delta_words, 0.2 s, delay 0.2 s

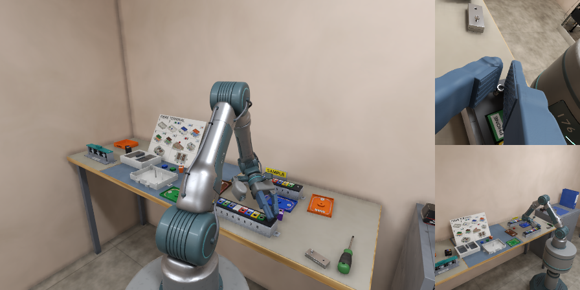R 193 524 739, 25 47 -85, -93 -11 -34, 8. Base. Camera 597, 0 32 95, 100 0 0

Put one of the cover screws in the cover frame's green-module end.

R down 3 near 1 open 1
